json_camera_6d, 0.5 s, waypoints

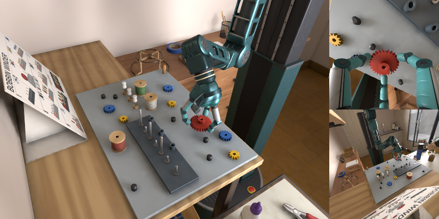R 123 37 797, -2 75 66, -56 -55 61, 68, tips 0 -44 152, 37 22 152, -35 20 152. Base. Camera 1537, 1 -75 -66
{"arm": {"position": [0.123, 0.037, 0.797], "rotation": [-0.826, 0.361, -0.433, -0.563, -0.555, 0.613], "gripper": 0.068, "thumb": [0.000, -0.044, 0.152], "index": [0.037, 0.022, 0.152], "middle": [-0.035, 0.020, 0.152]}, "base": [0.000, 0.000, 0.000]}

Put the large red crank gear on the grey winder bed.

{"arm": {"position": [0.034, 0.109, 0.623], "rotation": [-0.735, 0.437, -0.518, -0.678, -0.490, 0.548], "gripper": 0.053, "thumb": [0.000, -0.035, 0.151], "index": [0.027, 0.014, 0.150], "middle": [-0.027, 0.014, 0.150]}, "base": [0.000, 0.000, 0.000]}
